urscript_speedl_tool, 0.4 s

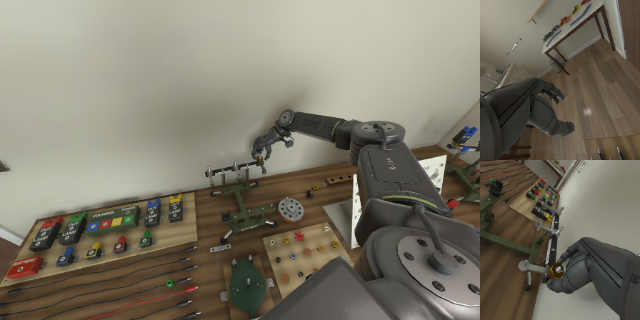R 88 516 564, 0 100 0, -100 0 7, 21, tips 12 16 105, 13 62 106, 6 37 62, -8 34 55, -18 33 49. L -800 432 -71, 0 100 -1, 82 0 57, 44, tips 12 -11 105, 20 -67 105, 6 -68 105, -8 -34 55, -18 -33 50. Base. Head -30 43. Camera 1541, 0 68 73, 100 0 0

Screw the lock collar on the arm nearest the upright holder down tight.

speedl(in_tool([-0.003, 0.005, 0.000, 0.00, 0.00, 0.11]), a=5) # right
rq_move(220) # right
set_thumb([0.001, 0.019, 0.000]) # right
set_index([0.000, -0.011, 0.000]) # right
set_middle([0.000, 0.000, 0.000]) # right
set_ring([0.000, 0.000, 0.000]) # right
set_little([0.000, 0.000, 0.000]) # right
speedl(in_tool([0.000, 0.000, 0.000, 0.00, 0.00, 0.00]), a=5) # left
rq_move(115) # left
set_thumb([0.000, 0.000, 0.000]) # left
set_index([0.000, 0.000, 0.000]) # left
set_middle([0.000, 0.000, 0.000]) # left
set_ring([0.000, 0.000, 0.000]) # left
set_little([0.000, 0.000, 0.000]) # left
set_base([0.000, 0.000, 0.000])
set_head([0.00, 0.00])
